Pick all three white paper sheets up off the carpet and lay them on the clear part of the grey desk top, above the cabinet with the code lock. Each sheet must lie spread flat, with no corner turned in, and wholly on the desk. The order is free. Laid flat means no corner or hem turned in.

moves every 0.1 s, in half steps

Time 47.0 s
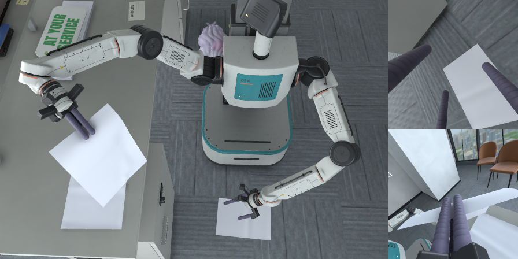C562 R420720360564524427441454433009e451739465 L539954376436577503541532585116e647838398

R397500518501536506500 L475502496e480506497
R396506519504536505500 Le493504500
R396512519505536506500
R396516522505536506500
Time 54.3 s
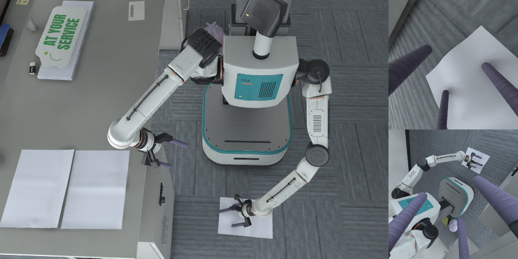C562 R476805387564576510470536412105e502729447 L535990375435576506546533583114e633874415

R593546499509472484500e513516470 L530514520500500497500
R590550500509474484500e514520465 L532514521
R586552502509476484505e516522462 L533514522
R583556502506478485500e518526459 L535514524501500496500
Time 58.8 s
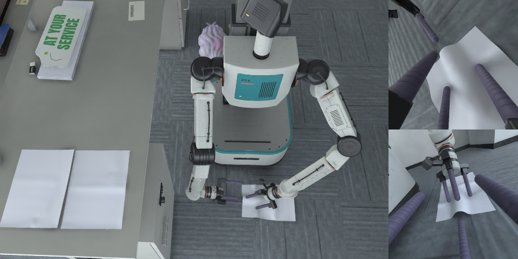C562 R554974398599516497505451413114e501867413 L571991397435576502541533585082e669868425

R525512504 L509514504500500497505
R526512502 L505512504501500498509
R530510500
R537506500e526508509 L507512500
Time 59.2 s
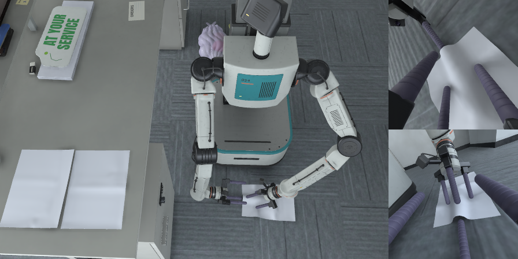C562 R559976399599516497505451413114e504869415 L571991397435576502541532585085e669868425

R544502498e531504506
R548500496e529502504
R544500495e524500501 L507512498
R537498498e519500502 L504510495
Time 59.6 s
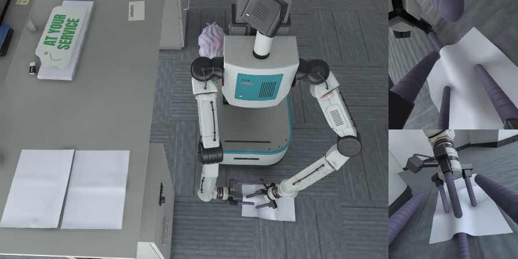C562 R570977398599516497505451413114e510870416 L571991397435576502541532585085e669868425

R524498498e514498501 L504494495
R511498498500500503500 L504472495
R504498501501500506467 L508442499500500500518
R504498501500500507500 L526418499
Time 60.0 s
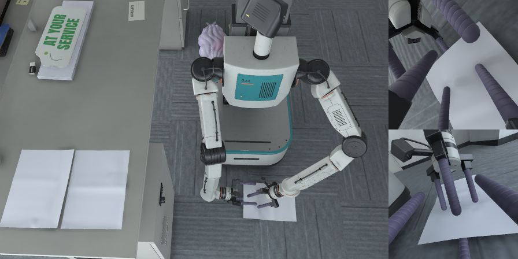C562 R573977398598519497506452413114e513868415 L573982396436577502541532585093e671861421

R504500501498500509460 L545418496500502500520e554428495
R506500499500500510460 L559432491e560448520
R506502499502500511460e510478487 L567444490e562462537
R506502502499500512460 L571446488e561466543
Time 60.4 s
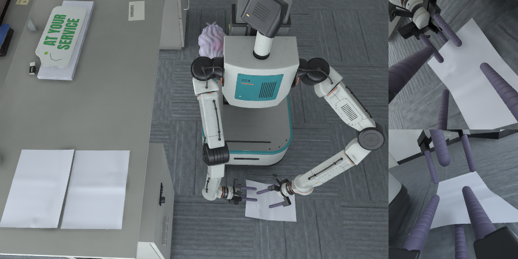C562 R574977398596527497510452413042e516864412 L587968395436577502541532585108e684847424

R504500501500500510460e504480488 L571446488500500500504e556464542
R504500501500500507467 L571446488e551466543
R501500498499500504500 L571448488
R502500501500500503500 L571448488
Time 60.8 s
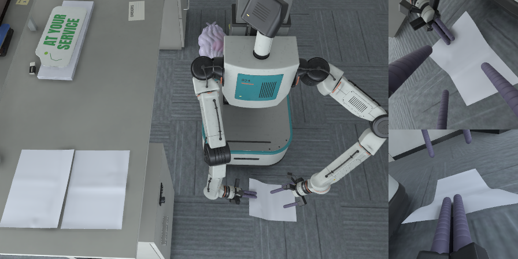C562 R575977398595531496512453413009e518860410 L603956392436577502541533585112e696838433

R494488498500496500500 L570448490502500501504
R484466491500488497500 L570448487
R476450482500482497500 L553460492
R473446480501480498500 L524480495
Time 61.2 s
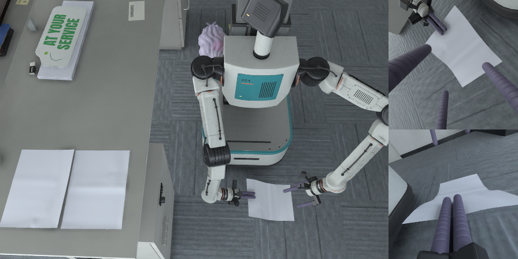C562 R572971396595531504519452414009e517855407 L616947390435576502541532585116e704831442

R470444473501478498500
R471444466500478500500
R469444457498480503500 L499498502
R465446449497482508500
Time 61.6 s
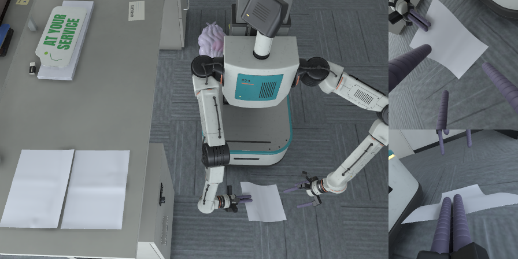C562 R564958387592533520534452419009e515844402 L616946389435576502541532585116e704831443

R465452439497484510500e504462488
R467456430495486514500e507468490
R469462424492488517500e506470492
R468468416490492520500e505476494
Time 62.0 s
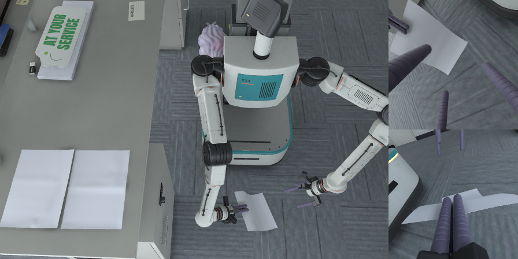C562 R557949370585545527548454425009e516835400 L616946389435576502541532585116e704831443

R467476410490494523500e506484499
R469480404490496527500
R472478404490498527500
R475470404489500524500
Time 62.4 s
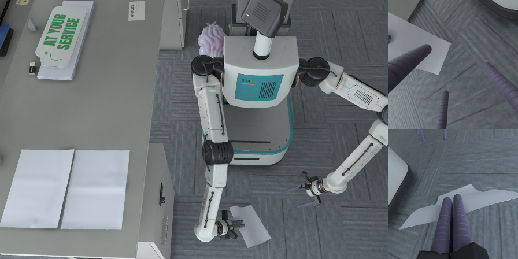C562 R550944349574562526559460430009e516833399 L616946389435576502541532585116e704831443

R477456410492500521500
R480440420497500518500
R485424434499500512500
R490412450504500505500
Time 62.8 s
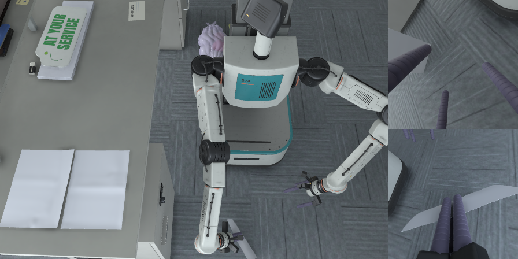C562 R546929332566571525563465431009e513830398 L616946389435576502541532585116e704831443

R495400464508500499500e478494496
R496394475512500494500
R504392488514498491500
R504390498516498489500
